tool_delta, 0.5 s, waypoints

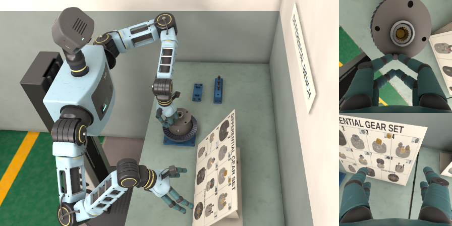R -35 963 505, 71 70 9, 12 0 -99, 112, tips 18 -66 131, 19 65 131, -19 65 132, -19 -66 131. L -97 1086 902, 0 100 0, 77 0 -64, 8, tips 18 12 131, 19 -13 131, -19 -5 128, -19 6 128. Base. Camera 1223, -6 75 66, 100 8 0

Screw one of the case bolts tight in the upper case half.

R501499500500500500499t500500500i500500500m500500500r500500500 L516482501500500657492t500491496i500516493m500507497r500493497 B500500500
